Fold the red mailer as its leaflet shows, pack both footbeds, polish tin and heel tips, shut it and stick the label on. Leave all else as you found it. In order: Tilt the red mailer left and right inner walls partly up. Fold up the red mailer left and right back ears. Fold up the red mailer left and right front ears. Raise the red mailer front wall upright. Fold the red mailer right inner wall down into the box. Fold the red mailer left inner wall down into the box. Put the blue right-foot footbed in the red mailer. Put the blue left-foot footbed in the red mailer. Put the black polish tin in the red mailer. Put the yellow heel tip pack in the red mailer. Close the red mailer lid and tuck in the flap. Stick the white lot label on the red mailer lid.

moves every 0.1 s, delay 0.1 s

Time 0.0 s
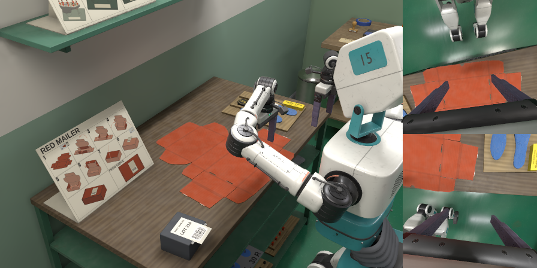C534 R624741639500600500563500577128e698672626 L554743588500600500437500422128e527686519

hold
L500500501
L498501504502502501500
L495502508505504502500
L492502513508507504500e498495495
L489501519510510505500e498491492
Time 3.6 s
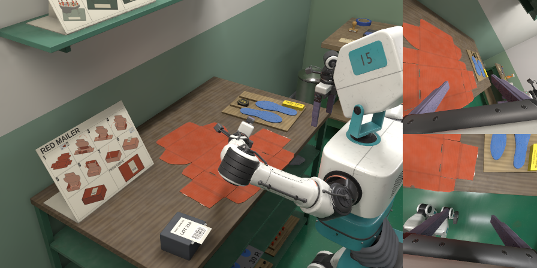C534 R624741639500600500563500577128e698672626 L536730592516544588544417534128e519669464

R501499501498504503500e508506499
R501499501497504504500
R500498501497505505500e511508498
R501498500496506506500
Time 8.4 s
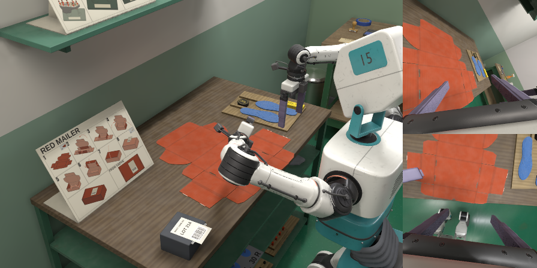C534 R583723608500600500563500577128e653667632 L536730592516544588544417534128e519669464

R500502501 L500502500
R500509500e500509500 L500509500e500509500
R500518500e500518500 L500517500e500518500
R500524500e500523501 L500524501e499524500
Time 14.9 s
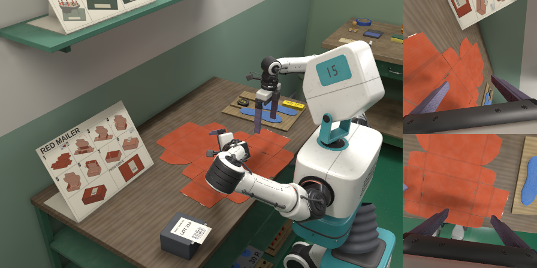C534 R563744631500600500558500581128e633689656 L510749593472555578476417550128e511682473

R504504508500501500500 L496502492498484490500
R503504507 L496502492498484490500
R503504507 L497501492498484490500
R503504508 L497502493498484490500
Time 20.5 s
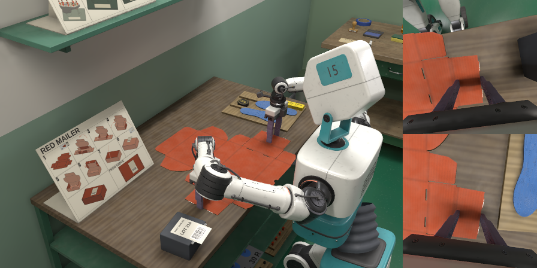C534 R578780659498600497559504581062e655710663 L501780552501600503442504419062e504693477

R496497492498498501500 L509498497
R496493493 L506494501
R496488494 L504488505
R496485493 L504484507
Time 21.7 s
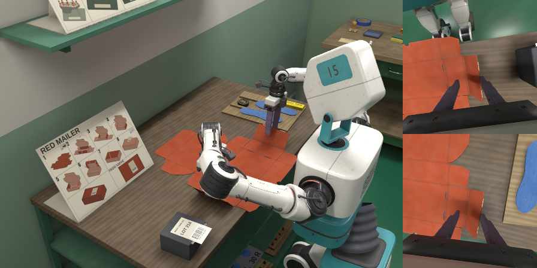C534 R573764651494599492556510582062e652705662 L508764555505600508444510418062e507688475

R488504482 L512505518e500497511
R492507488 L508507513e500499506
R495502496 L502503507
R494496502497500501510 L496496505
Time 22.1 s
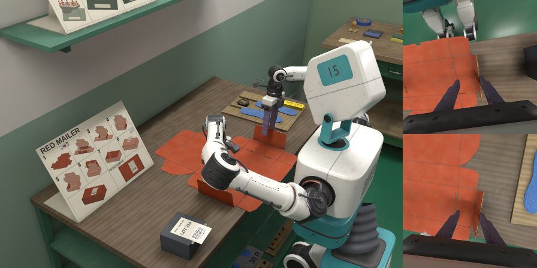C534 R569761645493599491556511582060e647702662 L512761561506599510444511418061e508685480

R485492511 L484492510
R476490517 L475491516
R470495520e473492498 L470496520
R469501519500500500489e472493497 L470501521
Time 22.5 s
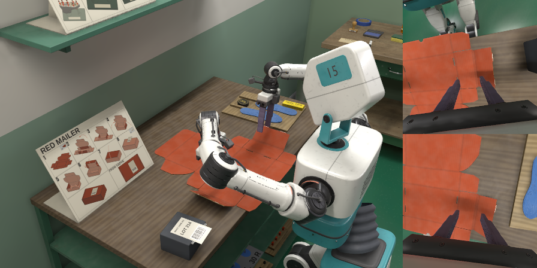C534 R563758649492599489556514582070e643701662 L506758565508599511444514418060e507686483

R474503516 L476502518
R481502511 L483502513
R490500506 L491501507
hold
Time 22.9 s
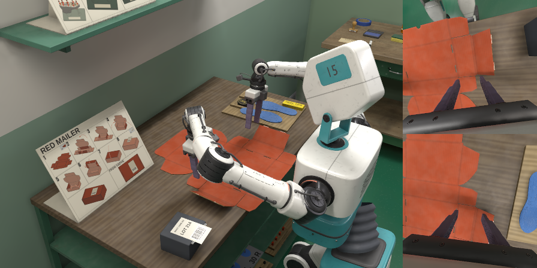C534 R552759656493599488556514582070e632699661 L496759573509599511444514418060e506689492

R500500500
hold
hold
hold
R494506502501500500497 L496506505499500501497
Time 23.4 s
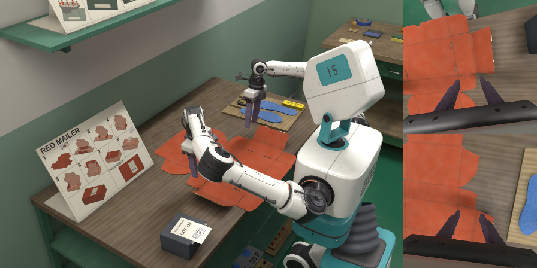C534 R551759656492599489556514582059e631699661 L495759573508599512444514418060e506689492

R487513504501500499500 L491513511498500501493
R482524506502500498500 L487523516497500502500e499508525
R481532507504500498493 L486531516497500503497e499510527
R487536505504500498500 L490536511497500503500e498513521
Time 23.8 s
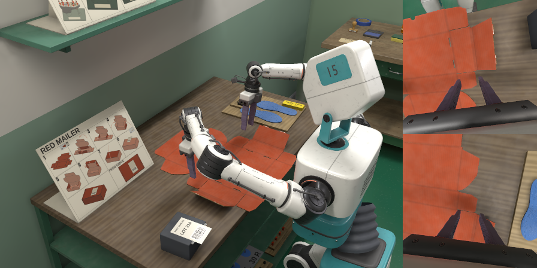C534 R547764658494599490556511582056e626701660 L492764577507599509444511418053e505691499

R493535504503500499500 L494536505498500502500e497513513
R497527502 L497528502499500501500
R499518500501500500500 L500517501
R498508497 L502508502
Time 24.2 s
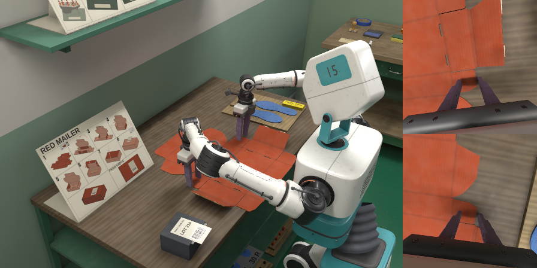C534 R543778659496600494556507582050e620705660 L489778581504600505443506418050e504696506

R497502495 L503502505
R496501494 L505502507
R495500494 L505501508
R496496495 L504496506
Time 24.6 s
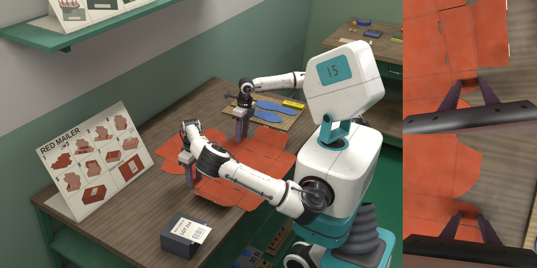C534 R542780658497600495556506582051e619706660 L490780582503600505443506418051e504697507

R496490495 L505491506
R496484494498500502500 L505484507503500499500
R495481492497500502500 L506481508504500498500
R493480489496499503500e500490497 L508479511504500497500
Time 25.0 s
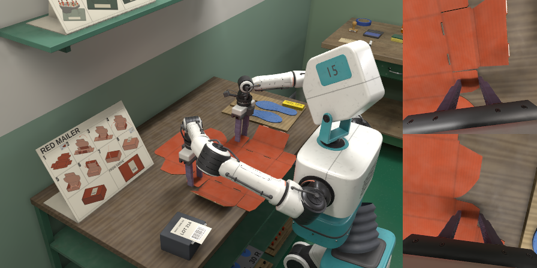C534 R542777658497600496557505582053e618705659 L490777582503600504444505417052e505696508

R491479487495499504500e500490497 L510479513505501496500
R489479483494500504500e499495498 L512479517506501496500
R487481480494500504500e497497498 L514481520506500496500
R485485477494499504500 L516485523506500496500
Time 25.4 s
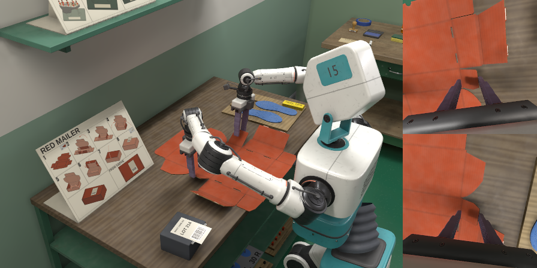C534 R539767654494599492557510582053e618701658 L492768586506599508444510418052e506693507

R484490475494499503500 L518489525506501496500
R483495474494500503500 L518495525505501496500e504500511
R486500479494500503500 L515500521504500496500
R498502497494500503500 L504502504505500496500
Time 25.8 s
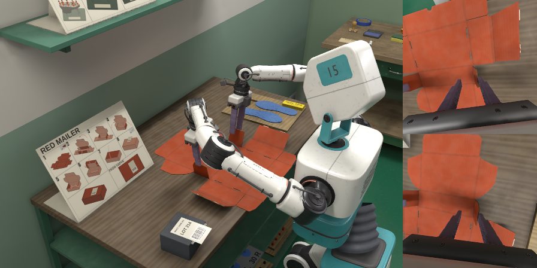C534 R533760645490598486556517581051e615699656 L498760595509598515444517419050e508692512

R511502516494500503500 L490502484506500495500
R518506527494500504500 L483506473506500495500
R519510529494500504500 L481511472506500496500e488510463
R517517525495500504500 L483517475505500497500
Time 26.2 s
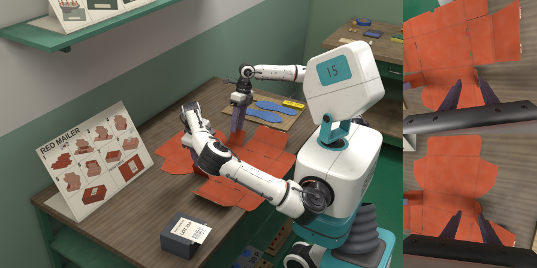C534 R536761649486597479555526580050e620703659 L496761591515597522446526420050e505694503

R513523519496500503500e517513508 L487523480504500497500
R507524510e510508504 L494525490
R501520502 L499520499
R496510494 L504509507
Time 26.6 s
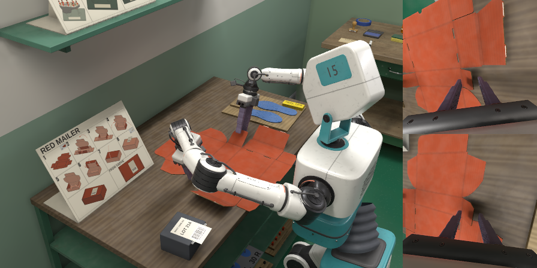C534 R541770657481594473553533578050e628708662 L490770583518594527447533422050e501700493

R492499488 L508498512
R490489485 L510489515
R489483484 L511483516
R487482481 L513482519
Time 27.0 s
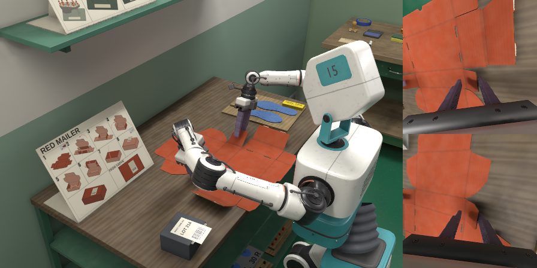C534 R539770653482595473553533578050e626708662 L493770587518595527447533422050e501700497

R485485478 L515485522e507490520
R484491477 L516491523e507492521
R484497477 L516497523e506496520
R485503476 L515503523
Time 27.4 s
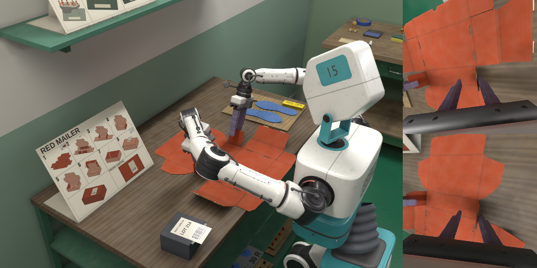C534 R532764644482595473554532578051e620705659 L499764596518595527447532422050e504696505

R485509477 L514509522
R486515480 L513515520
R488519483 L512519517
R492520488 L509520513
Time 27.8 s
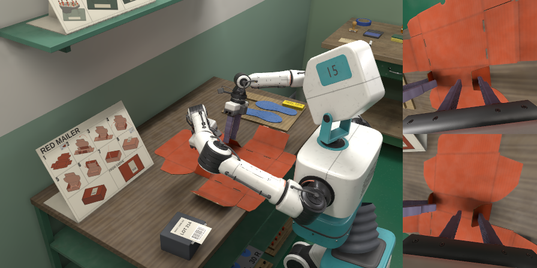C534 R526768635482595473554532578050e613705657 L506768605518595527447532422050e506698513

R495519492 L506520508
R497516496e497502499 L503516504
R499512498e498502500 L501512502
R499506499e500501500 L500507501
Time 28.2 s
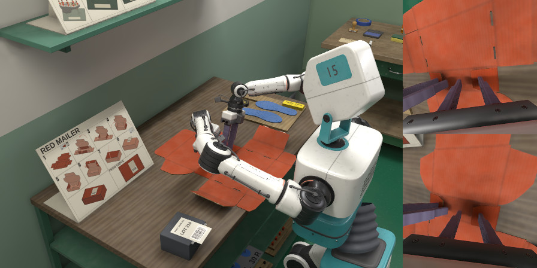C534 R523776631482595473554532578050e610707657 L509775609518595527447532422050e506702517

R500504500e499501500 L500505500
R502493503 L498494497
R505481507 L495481493e501489492
R510472515 L489472485e499486485
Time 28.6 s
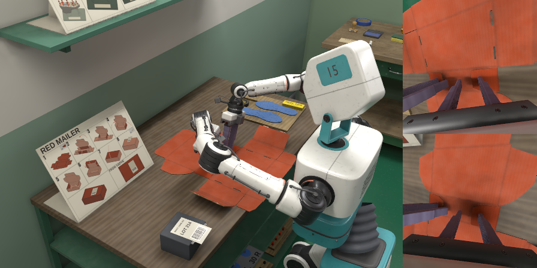C534 R523775631482595474554532578050e610707657 L508775609518595526447532422050e506701517

R517473521 L486473477e497487478
R527480523501500499500 L490481466499500500500
R538488518502500498500 L498488458497500501500
R546494502504500497500 L515494457495500503500
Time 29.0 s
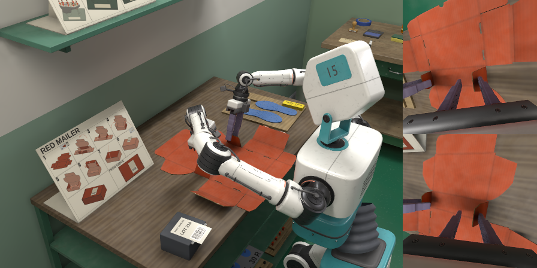C534 R531765639482595474554532578050e618703659 L504765599518595526447532422050e505696507

R549499486506500496500 L531499459494500504500e505480471
R551502483507500495500 L536501459493501504500e507480473
R553503487506500495500 L533502456493501504500e507483474
R554503489506500495500 L530503455493500504500e508485474
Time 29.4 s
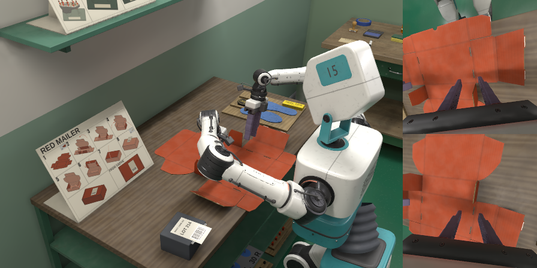C534 R552763636486597482555523580050e635702662 L514763581513597519445523420050e506688493

R553503490506500495500 L529503456493500503500e509487475
R543502492505500495500 L524502463494500503500
R531502494503500496500 L516501473495500502500
R516501497 L508501486
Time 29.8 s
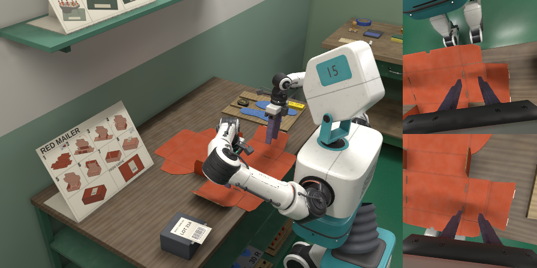C534 R573764632492599490556513582050e650703662 L526764562507599511444513418050e510683482

hold
R500500500
hold
R501500499 L501500499
